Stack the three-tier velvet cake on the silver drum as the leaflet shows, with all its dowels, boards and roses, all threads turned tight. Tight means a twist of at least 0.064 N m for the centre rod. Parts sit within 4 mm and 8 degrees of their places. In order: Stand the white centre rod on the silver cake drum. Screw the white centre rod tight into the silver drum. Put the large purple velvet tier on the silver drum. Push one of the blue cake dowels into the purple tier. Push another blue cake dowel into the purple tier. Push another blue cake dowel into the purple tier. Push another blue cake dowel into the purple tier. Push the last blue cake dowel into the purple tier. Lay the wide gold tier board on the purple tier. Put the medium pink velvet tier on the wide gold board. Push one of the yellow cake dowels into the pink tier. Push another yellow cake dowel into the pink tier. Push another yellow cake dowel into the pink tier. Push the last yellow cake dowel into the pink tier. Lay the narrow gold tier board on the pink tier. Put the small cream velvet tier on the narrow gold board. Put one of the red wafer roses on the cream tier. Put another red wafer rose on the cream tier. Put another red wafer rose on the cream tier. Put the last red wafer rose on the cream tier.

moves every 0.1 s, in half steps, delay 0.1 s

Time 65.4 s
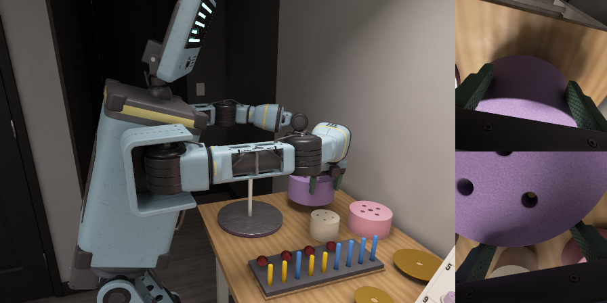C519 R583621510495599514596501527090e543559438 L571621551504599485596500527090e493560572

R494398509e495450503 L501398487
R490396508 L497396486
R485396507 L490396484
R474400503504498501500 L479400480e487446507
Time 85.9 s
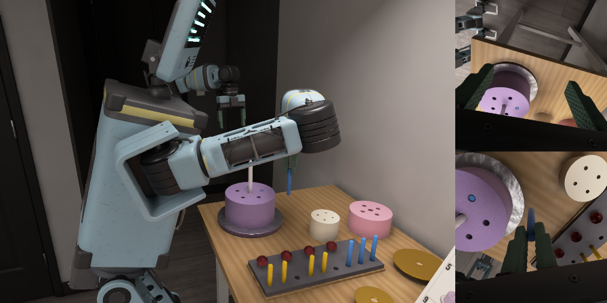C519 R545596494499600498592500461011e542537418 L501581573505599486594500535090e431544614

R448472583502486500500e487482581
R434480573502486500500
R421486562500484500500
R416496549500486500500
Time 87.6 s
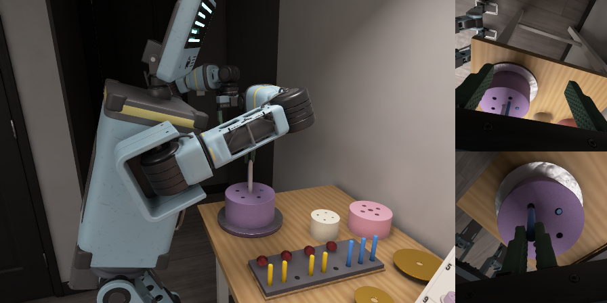C519 R516600517500600498598500478011e537537445 L501581573505599486594500535090e431544614

R500522502
R500520500
R500516500
R500510500
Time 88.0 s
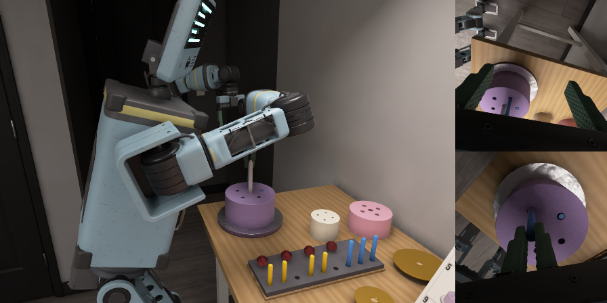C519 R516605517500600498598500478011e538539445 L501581573505599486594500535090e431544614

hold
hold
hold
R499510496
R499522494
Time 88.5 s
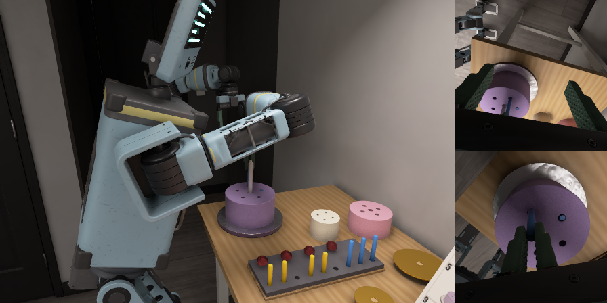C519 R516606517500600498598500478011e538540445 L501581573505599486594500535090e431544614

R500538498
R500548500
R500552500e502520508
R500550500
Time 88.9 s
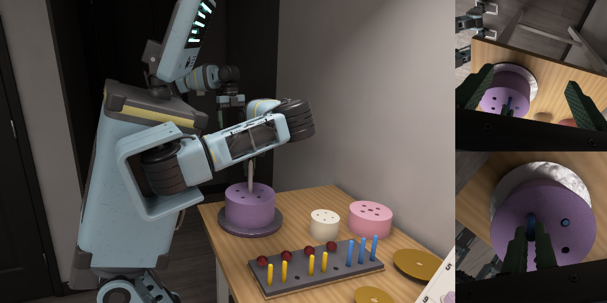C519 R516615516500600498598500478011e539545446 L501581573505599486594500535090e431544614

R500540500
R500530500500500500511
R500514500
hold
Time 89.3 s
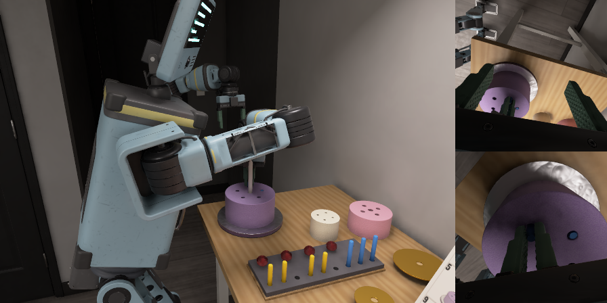C519 R516623516500600498598500478022e539548447 L501581573505599486594500535090e431544614

hold
hold
R500500500
hold
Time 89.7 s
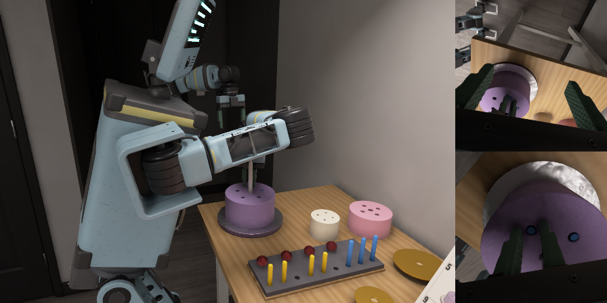C519 R516623516500600498598500478022e539548447 L501581573505599486594500535090e431544614

hold
hold
hold
hold
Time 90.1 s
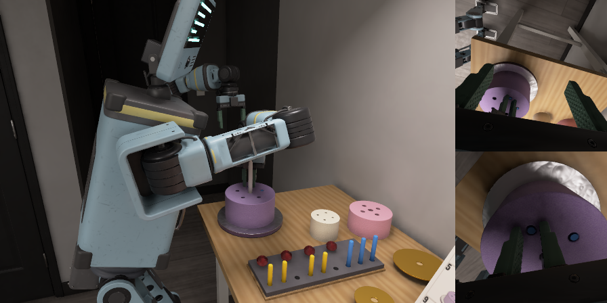C519 R516623516500600498598500478022e539548447 L501581573505599486594500535090e431544614

R502482500
R508464498500496500504
R533452491500488500500
R559448481500480500500
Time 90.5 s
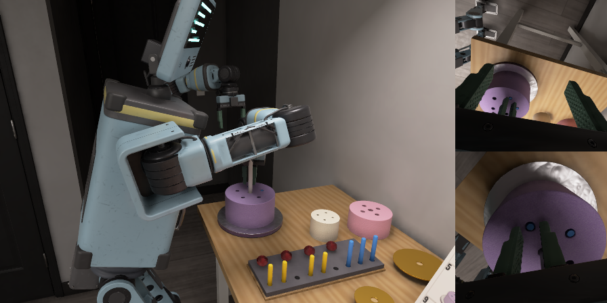C519 R517618516500600498598500481026e540545444 L501581573505599486594500535090e431544614

R580450473500474500500
R589456465500470500500e511486448
R586466451500468500500e512490442
R579478438500466500500e512498434
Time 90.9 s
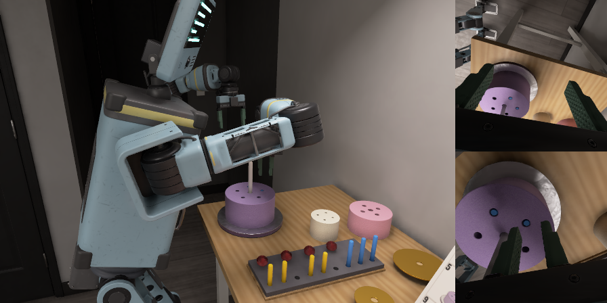C519 R535607509499600499600501502026e542543432 L501581573505599486594500535090e431544614

R568494424500466500500e512506424
R559504414500468498500e509508418
R552514409500468498500
R550514408500468500500
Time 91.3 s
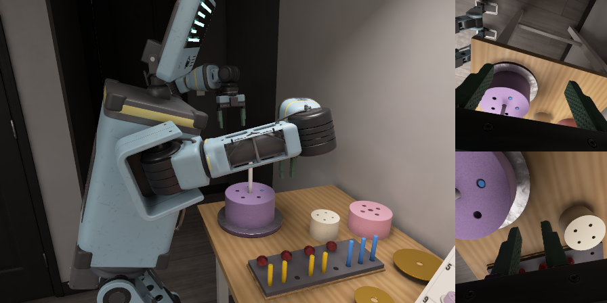C519 R549607492499600499596501527026e544545414 L501581573505599486594500535090e431544614

R549516406498470500500
R547516406498470500500e491514420
R548516408500468500500e486510423
R548514408500468500500
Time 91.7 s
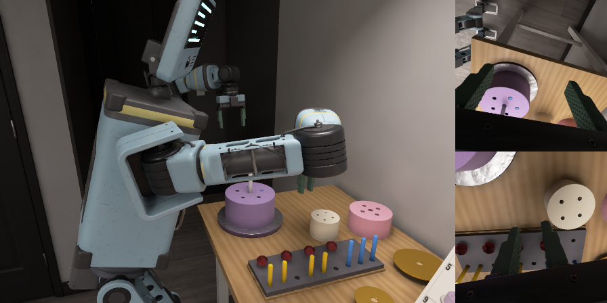C519 R560610471498600499587502549026e543549395 L501581573505599486594500535090e431544614

R550514408500470498500
R549518406498470500500
R550514408498470500500
R546516410500470500500e477510448
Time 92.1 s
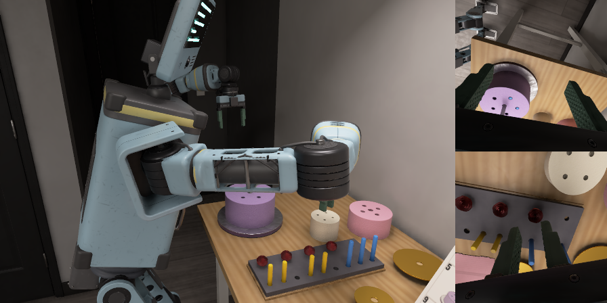C519 R570613450498600499573502568026e538553381 L501581573505599486594500535090e431544614

R542522417500472498500e478508456
R537526433500476498500
R522532460500486500500
R507532486
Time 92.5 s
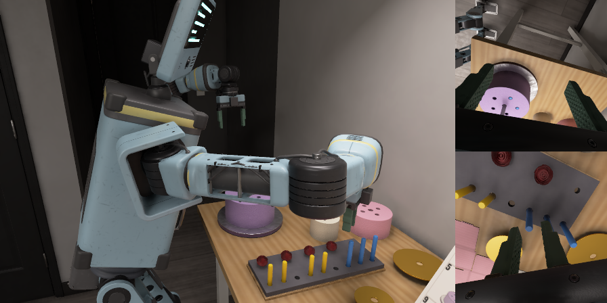C519 R579620434498600499559502581026e534556373 L501581573505599486594500535090e431544614

R500520498
hold
R500500500
hold
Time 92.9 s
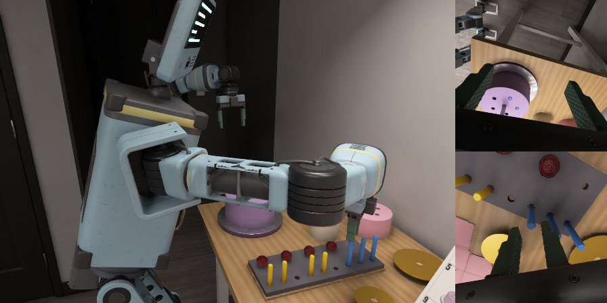C519 R579622433498600499559502581026e534557373 L501581573505599486594500535090e431544614

R500502502
R500514502
R502528500
R502532500
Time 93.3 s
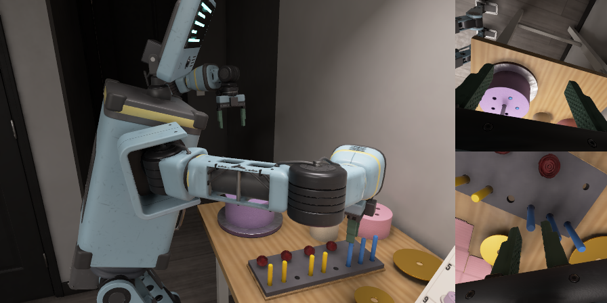C519 R579625433498600499559502581026e534558373 L501581573505599486594500535090e431544614

R500528500
R500516500
R500506500
hold
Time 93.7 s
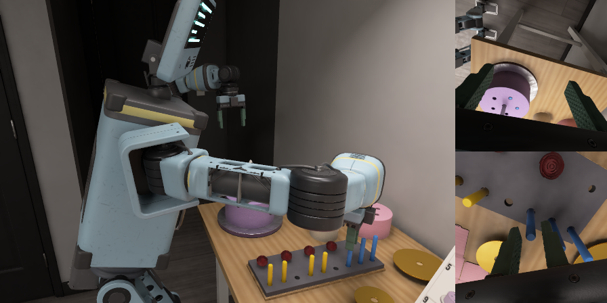C519 R579629433498600499559502581026e535560374 L501581573505599486594500535090e431544614

R500500500500500500495
hold
R500500500500500500495
hold
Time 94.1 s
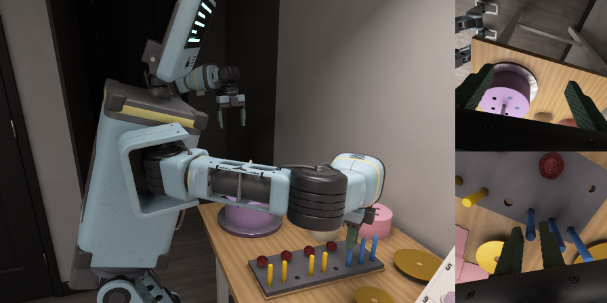C519 R579629433498600499559502581016e535560374 L501581573505599486594500535090e431544614

R500500500500500500495
hold
R500500500500500500497
hold
R500500500500500500497
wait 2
R500482500
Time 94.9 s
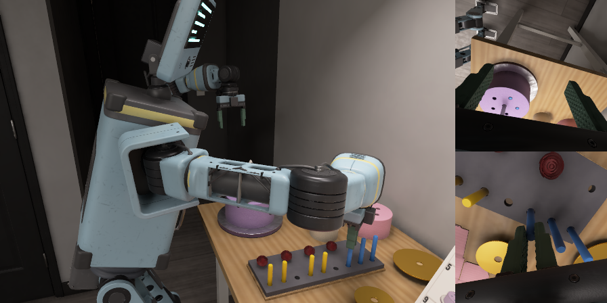C519 R579629433498600499559502581011e535560374 L501581573505599486594500535090e431544614

R498464500
R486446509e495474495
R468440521500498500500e495468497
R443448541
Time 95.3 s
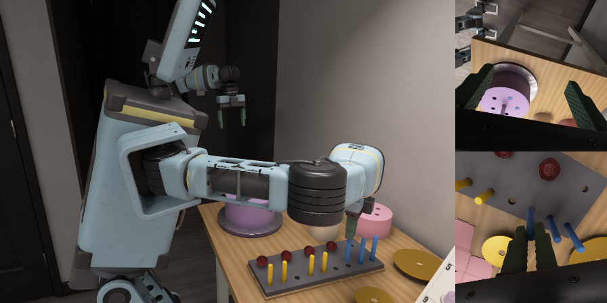C519 R576619436499600499558501581011e534555373 L501581573505599486594500535090e431544614

R425464553498498500500
R418468558498496500500
R417466561
R414468559500498502500e512478526
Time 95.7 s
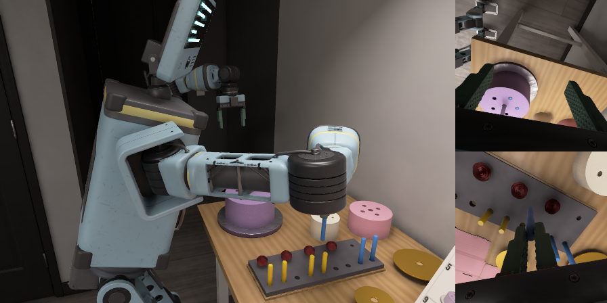C519 R559611448499600498557502582011e535551376 L501581573505599486594500535090e431544614

R414468559502498502500e511470534
R416468559500496502500
R419466560
R416472559500498502500
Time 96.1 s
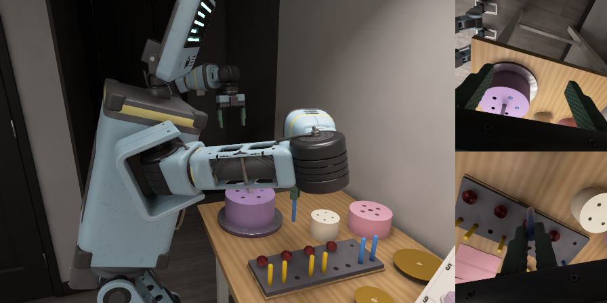C519 R540604461499600498555502584011e538545385 L501581573505599486594500535090e431543614

R416468559502498500500
R416468559500496500500e511462569
R416468559e508462578
R420470564500498502500e504464585
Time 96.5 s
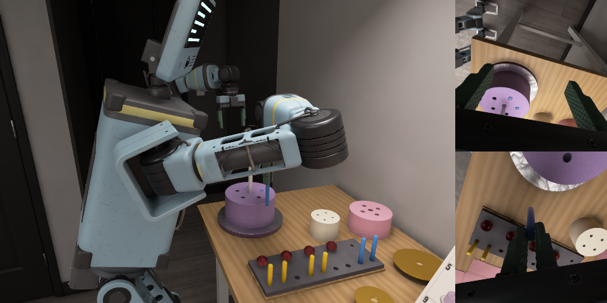C519 R522596474500600498553502585011e541537401 L501581573505599486594500535090e431543614

R425476571500496502500e499464592
R440478582
R452488592500498502500
R468492597502496500500
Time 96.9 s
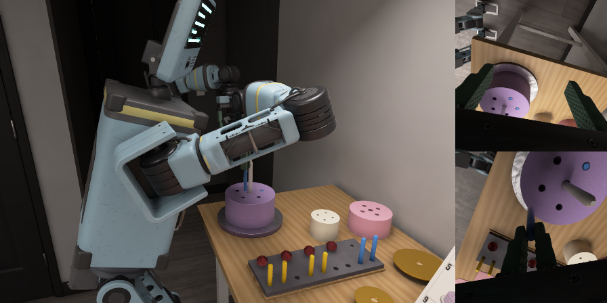C519 R508592492500600498551502586011e540531423 L501581573505599486594500535090e431544614

R479502592e483496592
R488516570
R493528544
R498534521
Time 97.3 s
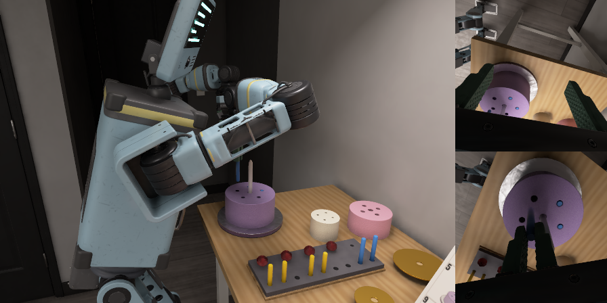C519 R505595508500600498550502586011e537533439 L501581573505599486594500535090e431544614

R501532506
R502520500500498500500
hold
hold
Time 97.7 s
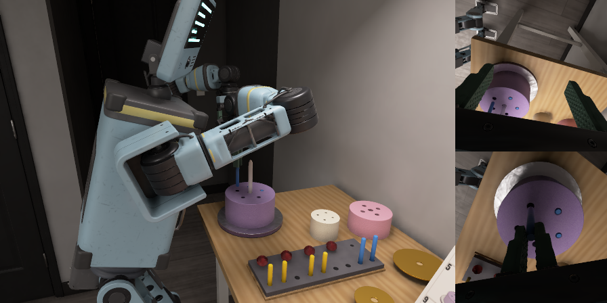C519 R505599508500600498549502587011e538535441 L501581573505599486594500535090e431544614

R498508500
R498518500
R498522500
R500520500
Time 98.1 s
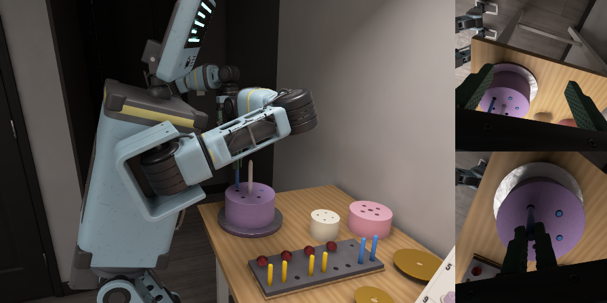C519 R505602509500600498549502587011e538537441 L501581573505599486594500535090e431544614

R500520498
R500516498
R500508500e500498500
Re498494500
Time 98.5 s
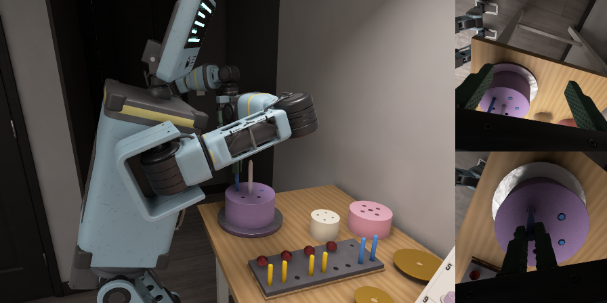C519 R505606508500600498549502587011e539538442 L501581573505599486594500535090e431544614

hold
hold
R500514500
R500528500
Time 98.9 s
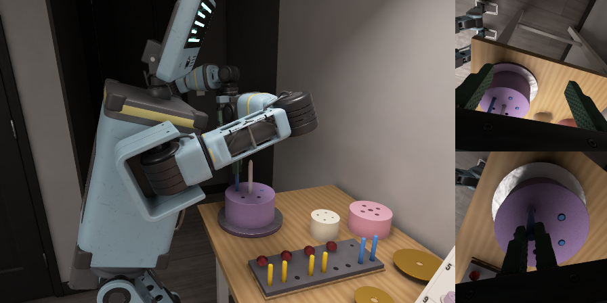C519 R505607508500600498549501587011e539538442 L501581573505599486594500535090e431544614

R500540500
R500546500
R500550500
R500550500
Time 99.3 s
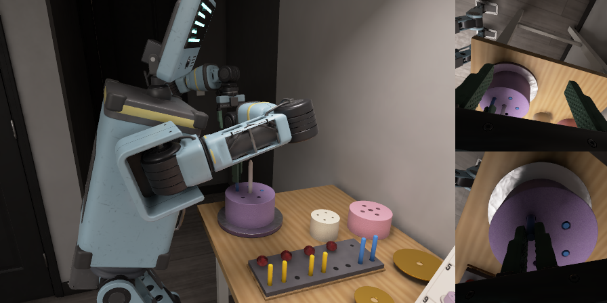C519 R505617508500600498549502587011e540544443 L501581573505599486594500535090e431544614

R500540500e501516506
R500528500500500500511e501508504
R500514500
hold
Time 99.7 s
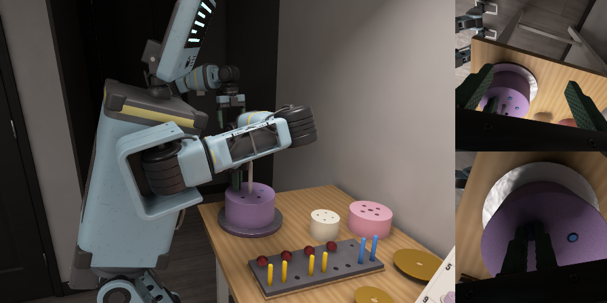C519 R505623508500600498550502587011e540547445 L501581573505599486594500535090e431544614

hold
hold
hold
hold
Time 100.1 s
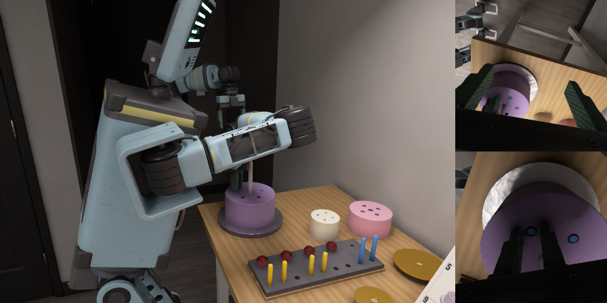C519 R505623508500600498549502587022e540547445 L501581573505599486594500535090e431544614

hold
hold
R500484500
R500462500500500500504
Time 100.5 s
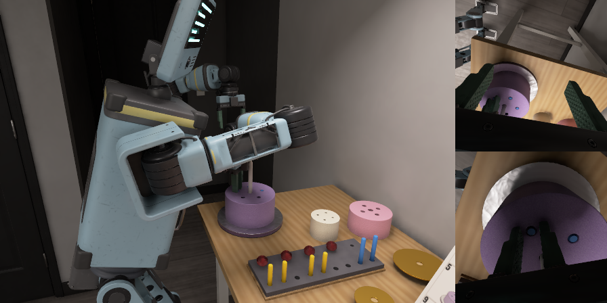C519 R505622508500600498549502587022e540546444 L501581573505599486594500535090e431544614

R500438500500498500500
R500418500500494500500
R502404500500490500500e490450484
R503400497500488500500e490448480
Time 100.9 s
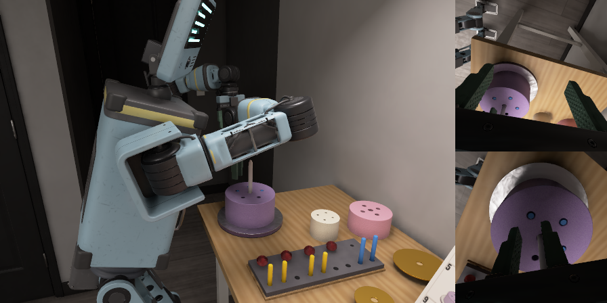C519 R505605508500600498546502589026e538538441 L501581573505599486594500535090e431544614

R512402489500486500500e492456473
R528414476500484500500e498468462
R550446459500484500500e510488441
R569482442500486502500e519512426
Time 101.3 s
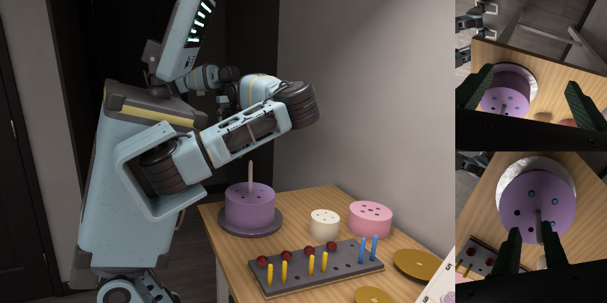C519 R511586503500600499535501594026e538531432 L501581573505599486594500535090e431543614

R578512434498486502500e522526420
R578526434498488500500e518530421
R576530435500488498500e512532424
R574530435500488498500e508532423
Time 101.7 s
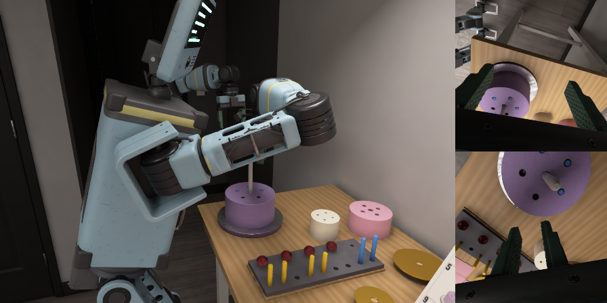C519 R528591489499600498525502597026e542537414 L501581573505599486594500535090e431544614

R574532435500488500500e503532428
R576532437500490500500e499532431
R576530437500490498500e496530433
R574532435500488498500e493530440
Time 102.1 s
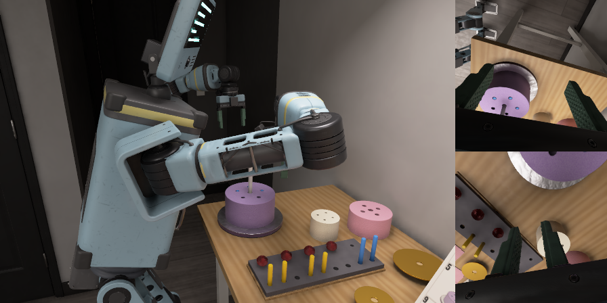C519 R544598474499600499517502599026e542544398 L501581573505599486594500535090e431544614

R576530437500488500500e490524445
R576530437500488500500
R574532437500488498500
R576530435500488498500
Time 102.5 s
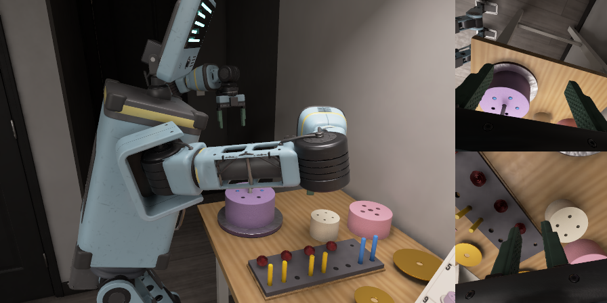C519 R561605460499600499507501600026e540550387 L501581573505599486594500535090e431544614

R576530435500490500500
R574532437500490500500e491514475
R574532437500488498500
R574530437500488498500
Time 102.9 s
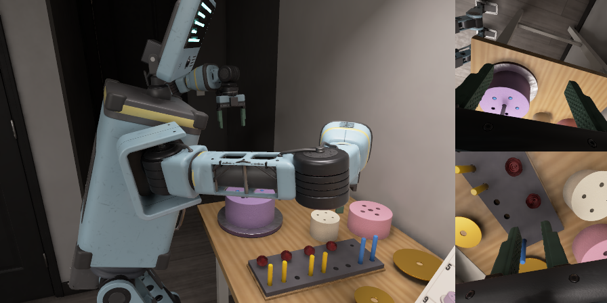C519 R577612446498600499499501600026e538554381 L501581573505599486594500535090e431543614

R564536445498490500500
R552538456500492500500
R531538475500494498500
R510532492
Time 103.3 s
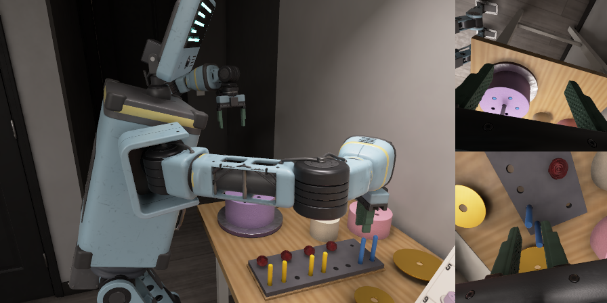C519 R589620436498600499492501600026e538559380 L501581573505599486594500535090e431544614

R500518500
R500506500
hold
R500500500
R500502500
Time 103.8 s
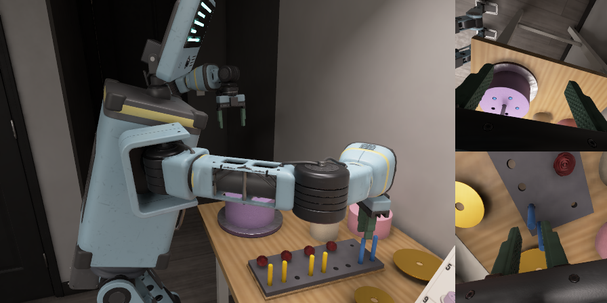C519 R589622436498600499492501600026e538560380 L501581573505599486594500535090e431543614

R500514500
R500528500
R500532502
R500528502e503504503
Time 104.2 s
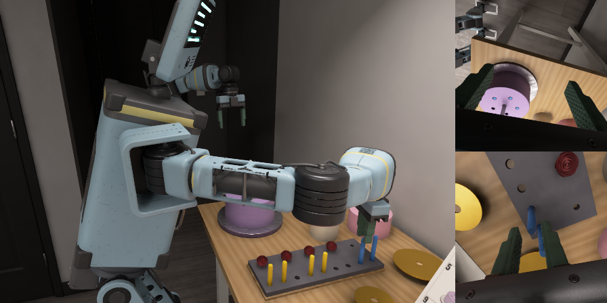C519 R589627436498600499492501600026e538562381 L501581573505599486594500535090e431544614

R500516500
R500504500
hold
R500500500500500500495
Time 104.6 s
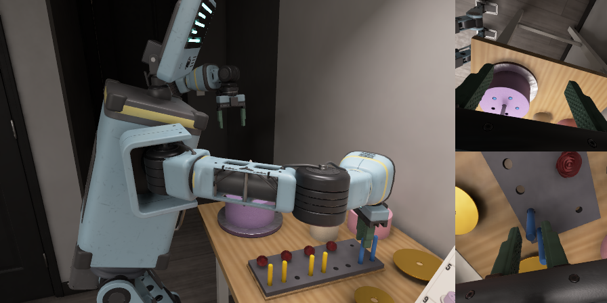C519 R589629436499600499492501600026e539562381 L501581573505599486594500535090e431544614

hold
hold
R500500500500500500495
hold
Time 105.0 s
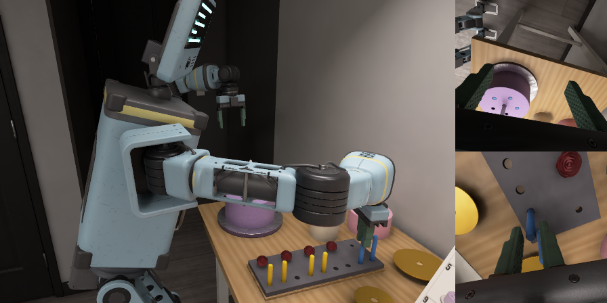C519 R589629436498600499492501600016e539562381 L501581573505599486594500535090e431544614

R500500500500500500495
hold
R500500500500500500497
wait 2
R500500498500500500497
hold
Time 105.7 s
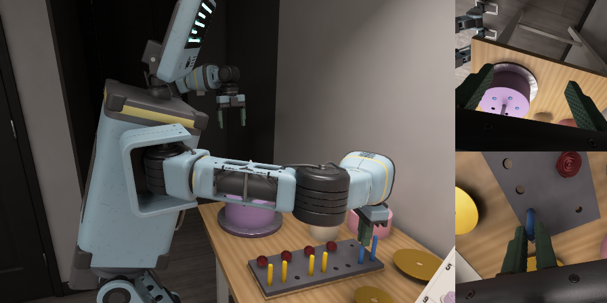C519 R589629436499600499492501600011e539562381 L501581573505599486594500535090e431544614

R500500500
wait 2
R500484500
R498464502
R486448511500498500500
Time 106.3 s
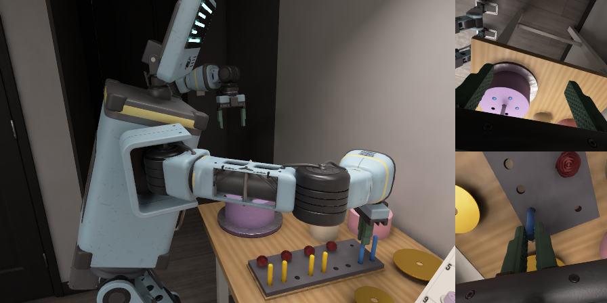C519 R589626436499600499492501600011e538561380 L501581573505599486594500535090e431544614

R468442523500494500500
R445450540500490500500
R426464555500488500500e501478506
R417472561500486502500e502480510
